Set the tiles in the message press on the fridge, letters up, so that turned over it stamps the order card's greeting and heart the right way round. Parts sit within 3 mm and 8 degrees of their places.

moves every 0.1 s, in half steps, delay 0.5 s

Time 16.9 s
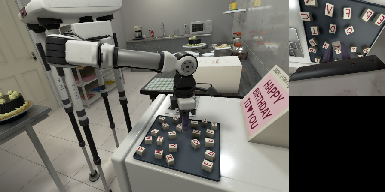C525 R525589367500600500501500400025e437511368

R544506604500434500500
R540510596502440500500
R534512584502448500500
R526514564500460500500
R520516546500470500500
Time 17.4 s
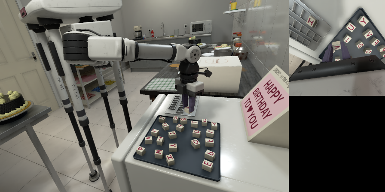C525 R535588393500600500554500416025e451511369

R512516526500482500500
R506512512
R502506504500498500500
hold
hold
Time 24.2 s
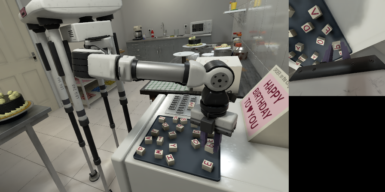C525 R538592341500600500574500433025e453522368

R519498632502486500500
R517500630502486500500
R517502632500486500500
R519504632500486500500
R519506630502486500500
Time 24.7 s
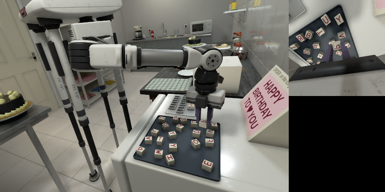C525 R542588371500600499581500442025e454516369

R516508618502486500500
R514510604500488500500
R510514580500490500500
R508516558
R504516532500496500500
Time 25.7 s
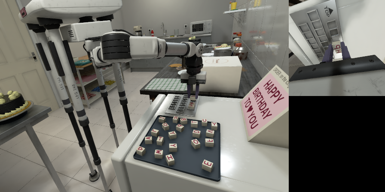C525 R549591424500600500591500459025e475515376

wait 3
R500506500
R500512500
R500520500
R500522498
R500522498
R500518500
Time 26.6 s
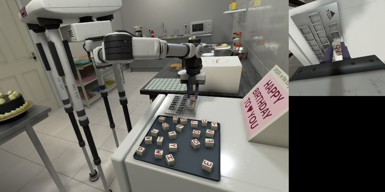C525 R549593425500600500592500460025e477515376

R500514500
R500508500500500500510
R500504500500500500509
hold
hold
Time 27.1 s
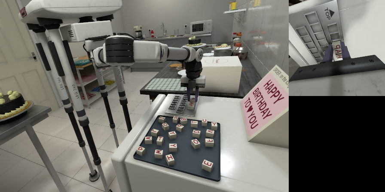C525 R549597425500600500592500460025e477518376

hold
hold
hold
hold
R500486500
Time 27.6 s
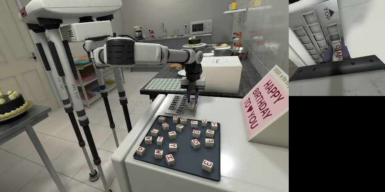C525 R549599425500600500592500460030e478519376

R498472498
R492462488500504500500
R484462472500508500500
R470472446500512500500e444490478
R458484422502518500500
R448492404502522500500
R442494396500524500500
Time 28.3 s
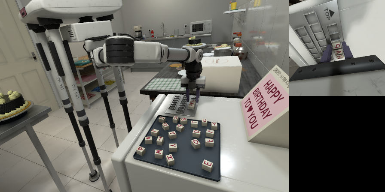C525 R549596425500600500592500460034e477517376

R440498392500526502500
R442504392500526502500
R446510398500524500500
R452514412498522500500
R462516432498518500500
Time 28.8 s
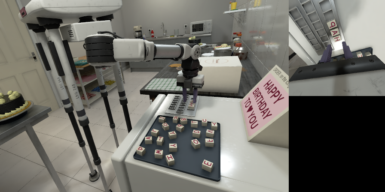C525 R541590410500600500586500448034e461514371

R474518454500512500500
R484516474500506500500
R492512486
hold
hold
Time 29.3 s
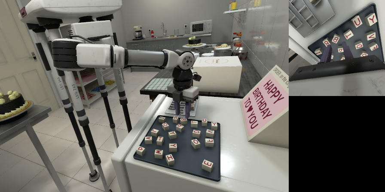C525 R526591383500600500572500431034e440514368

hold
hold
hold
R502504502
R504508504
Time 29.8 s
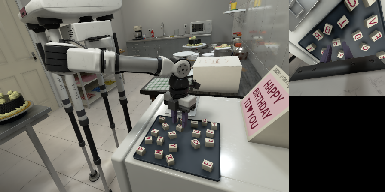C525 R522595377500600500568500427034e435516367

R504514502
R502516500
R500516500
R500514500
R500512500
R500506500500500500486
R500502500
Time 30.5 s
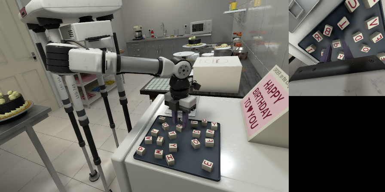C525 R523597377500600500568500427034e436517367

hold
hold
hold
hold
R500496500
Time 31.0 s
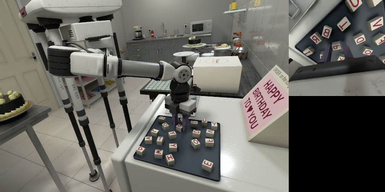C525 R523600377500600500568500427034e436518367

R500478500500500500493
R500460502500502500504
R504452510500514500500
R510456520500528500500
R518470536500550502500
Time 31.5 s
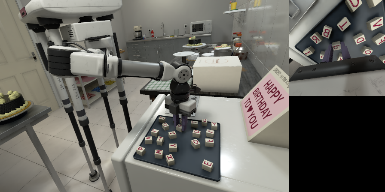C525 R523600377500600500568500427025e436518367

R528482550500572502500
R534492562500588500500
R536494568498598500500
R538494570498604500500
R540496572500604500500
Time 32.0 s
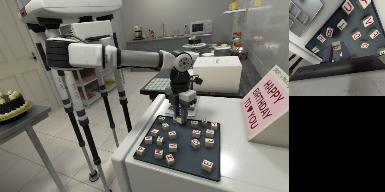C525 R524590380500600500557500418025e436513368

R538498572500604500500e558488514
R538498572498604500500e558512508
R538500572498604500500e562512512
R538504570500604500500
R538504570500606498500
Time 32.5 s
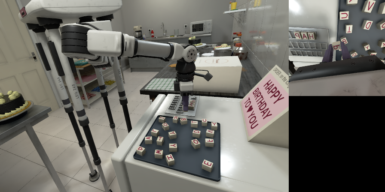C525 R533588396500600500478500402025e449507370

R538504570498604498500e562508520
R534506566498596500500e558518518
R530512556500584500500e552514520
R524514542500564500500
R516516532500546500500
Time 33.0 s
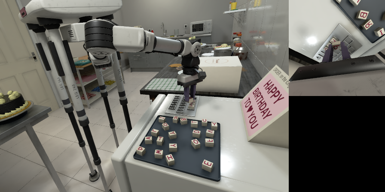C525 R543588415500600500409500459025e465506374

R510514518500528500500
R506510508500514498500
R502506502
R500502502500502500500
R500500500
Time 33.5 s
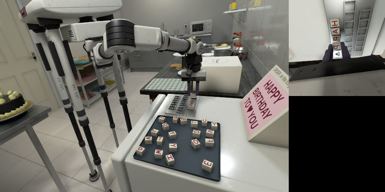C525 R551590429500600500405500531025e479507380

hold
hold
hold
hold
R498506500
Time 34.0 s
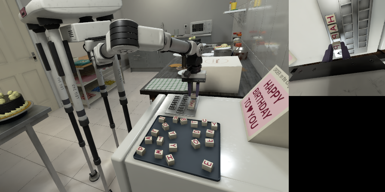C525 R552592431500600500409500540025e482507381

R498514498
R498520498
R500522500
R500522500
R500518500
R500514500
R500508500500500500510
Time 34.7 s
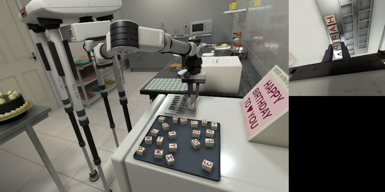C525 R552594430500600500408500540025e482508381

R500504500500500500509
hold
R500500500
hold
hold
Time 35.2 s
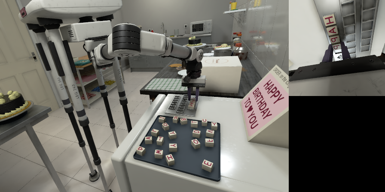C525 R552599431500600500408500540025e483511381

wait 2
R500484500
R500470498
R492462486500498500500
R484464468500496500500
R470474438500494500500
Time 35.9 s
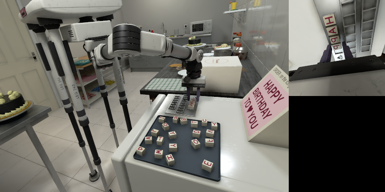C525 R552599431500600500408500540034e483511381

R456486414502492500500
R446492394502490500500
R442494384500488500500
R437496378500488502500
R437498378500488502500
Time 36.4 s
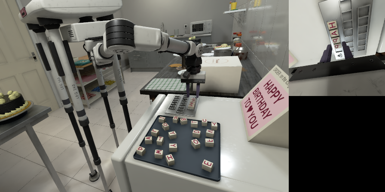C525 R550591426500600500408500538034e479507380

R437500378500488500500
R438502378500488500500
R438504378500488500500
R440506382500488500500
R444508390500488500500e442524496
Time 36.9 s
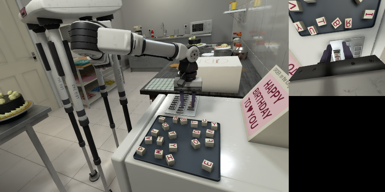C525 R535590398500600501404500529034e455506372

R450510402498490500500
R462514426498494500500
R474516448498496500500
R486514470500496500500
R494512484
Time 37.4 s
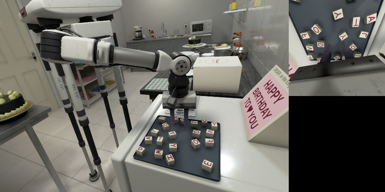C525 R519590367500600501402500519034e434508369

hold
R500502498
hold
hold
hold
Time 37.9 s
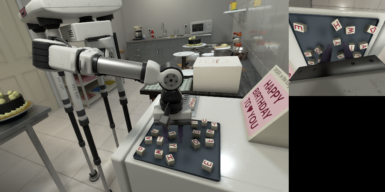C525 R511594352500600501401500513034e426513369

R498508502
R498516502
R498522500
R500522498
R500518500
R500510500500500500486
R500504500
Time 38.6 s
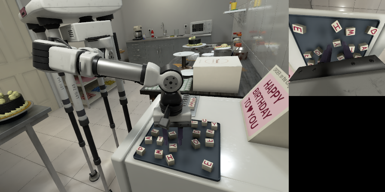C525 R511595351500600500401500514034e426514369

hold
hold
R500498500
R500480502500500500493
R502458504500500500504
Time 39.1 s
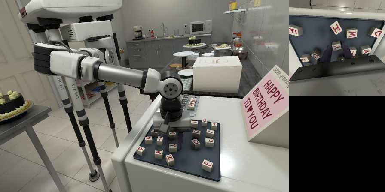C525 R511600351500600500401500514033e426516368

R508450514
R516456530500502500500
R528470556500506502500
R540482578500508500500
R550490598500508500500
R554494608500510500500
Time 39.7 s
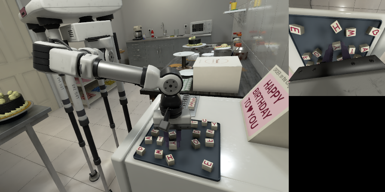C525 R511596351500600500401500514025e426514369

R556494612500510500500
R556496612500510500500
R556498612500510500500
R556500612500510500500e582500510
R558502612502512500500
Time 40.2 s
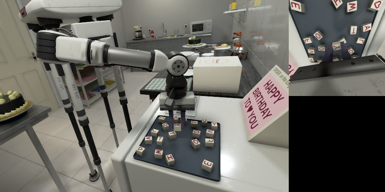C525 R519588367500600500402500518025e432508370

R558504614502512500500
R556504614500510500500
R554504610500510500500
R552506602500510500500
R546510590500508498500
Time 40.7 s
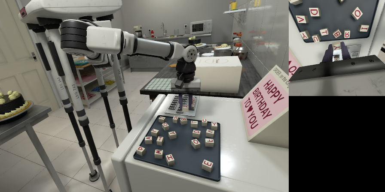C525 R534588396500600499404500527025e451504371

R534514570500506498500
R524516548
R514514528500502500500
R508512514500502500500
hold
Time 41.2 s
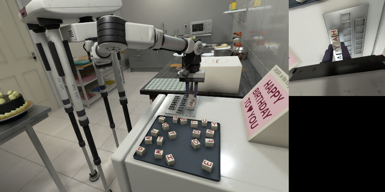C525 R548589424499600500407499537025e476504379

hold
hold
hold
hold
hold
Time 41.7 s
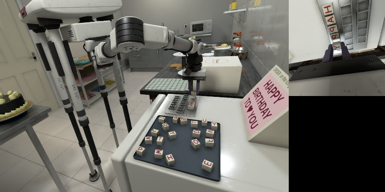C525 R554592436500600500408500540025e486506384

hold
R500506500
R500514498
R500520498
R500522500
R500522500
R500518500
R500512500
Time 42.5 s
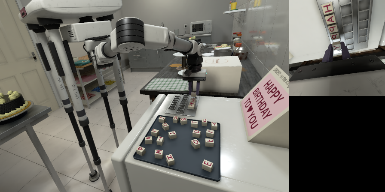C525 R554593436500600500408500540025e486507384

R500508500500500500510
R500504500500500500509
hold
hold
hold
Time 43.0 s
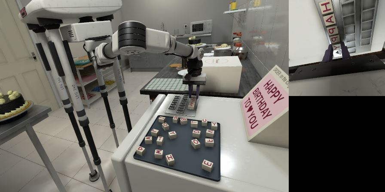C525 R554598436500600500408500540025e488509384

hold
hold
hold
R500486500
R498470496
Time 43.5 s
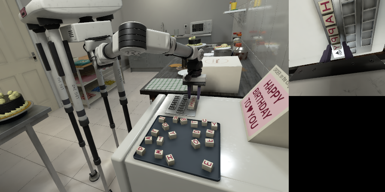C525 R554599436500600500408500540034e488510384

R492460486500496500500
R484462472500490500500
R472474446500482500500
R462484422500476500500
R452492402502472500500e414506456
R446494394502468500500e406510458
R444500390500466500500
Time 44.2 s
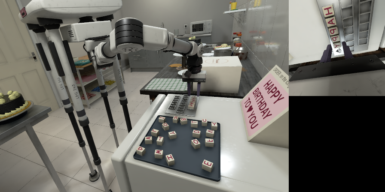C525 R553593434500600500408500538034e486507384

R444504392500466502500
R448508400500468502500
R454514410500472500500
R466518430500478500500
R476518452500486500500
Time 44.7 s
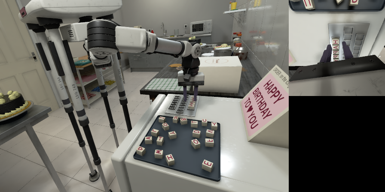C525 R542590412501600500401500515034e466506374

R486516472498492500500
R492512486498496500500
hold
hold
hold
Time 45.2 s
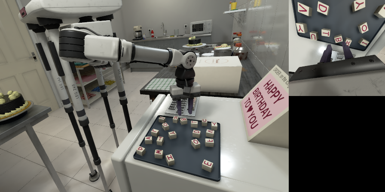C525 R530593389500600501400500491034e447509369

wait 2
R502506500
R502514500500498500500
R502522500
R500524500
R500518500
R500510500500500500486
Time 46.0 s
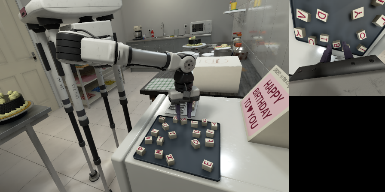C525 R529595387500600500401500488034e444510369

hold
hold
hold
R500496500
R500478500
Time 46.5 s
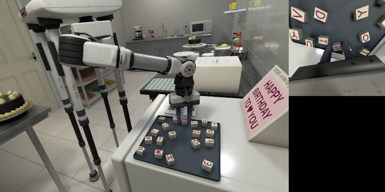C525 R529599387500600500401500487034e446513368

R500458506500504500493
R502452536500524500504
R502458570500548500500
R504482594500564500500
R504504598500566500500
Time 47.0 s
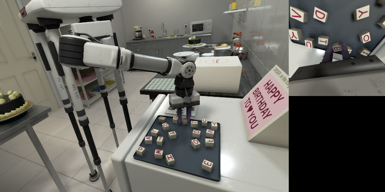C525 R529599387500600500401500487025e446513368

R502516572500550500500
R500512540500528500500
R500506514502512500500
hold
hold
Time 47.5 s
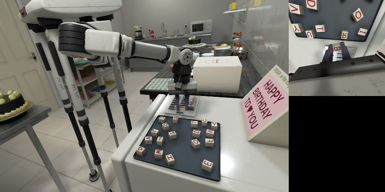C525 R529590399500600500401500516025e448505371

hold
hold
hold
hold
R500506502
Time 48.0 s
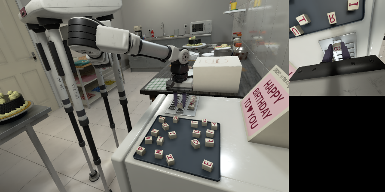C525 R530593409500600500408500540025e454503372

R498512502e502514496
R498518502
R500522500
R500522500
R500518500
R500512500
R500508500500500500510
R500504500500500500509
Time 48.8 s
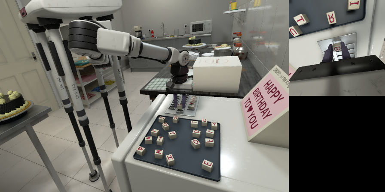C525 R530595409500600500408500540025e454505372

hold
hold
hold
hold
hold
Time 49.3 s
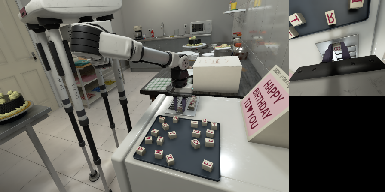C525 R530599410500600500408500540025e455507371

hold
R500486500
R500470500500498500500
R496462498500488500500
R494464496500472500500
R486476492500450502500
R482486488500430500500
R476494484502414500500
